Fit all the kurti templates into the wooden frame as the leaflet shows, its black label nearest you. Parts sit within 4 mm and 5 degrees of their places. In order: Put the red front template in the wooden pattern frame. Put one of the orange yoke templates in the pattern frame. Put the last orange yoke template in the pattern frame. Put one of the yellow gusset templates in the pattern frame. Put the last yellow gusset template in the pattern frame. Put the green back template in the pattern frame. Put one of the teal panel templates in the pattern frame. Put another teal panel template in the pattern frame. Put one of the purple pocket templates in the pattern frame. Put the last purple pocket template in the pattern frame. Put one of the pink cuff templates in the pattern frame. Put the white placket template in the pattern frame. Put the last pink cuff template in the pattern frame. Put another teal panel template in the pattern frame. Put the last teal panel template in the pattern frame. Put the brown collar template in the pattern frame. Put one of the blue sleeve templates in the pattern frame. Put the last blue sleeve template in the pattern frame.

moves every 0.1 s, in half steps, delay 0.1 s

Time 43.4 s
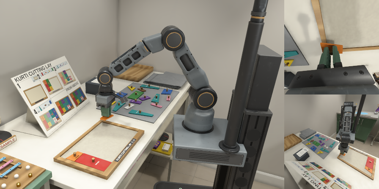C524 R458650515501600501469501405010e529557520

R437504385
R436504387
R437504385499498502500
R437508385
R440510388
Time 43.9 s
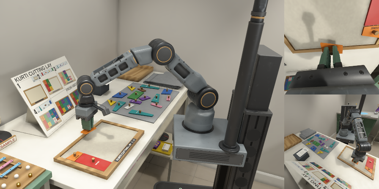C524 R440651481500600501470501405010e516572506

R449510405
R459512427
R471512451
R483516472
R493526489
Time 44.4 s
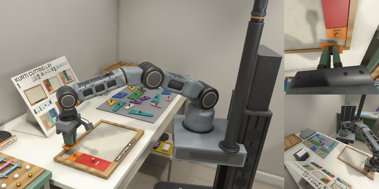C524 R432653463500600501470501405010e508592496

R497536497
R498526499
hold
hold
hold
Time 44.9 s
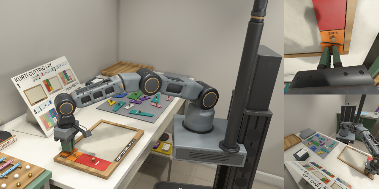C524 R431659462500600501470501405010e508595496

hold
R500500500
R500502500
R500506500
R499508502
R500508500
R497508495
R498506493
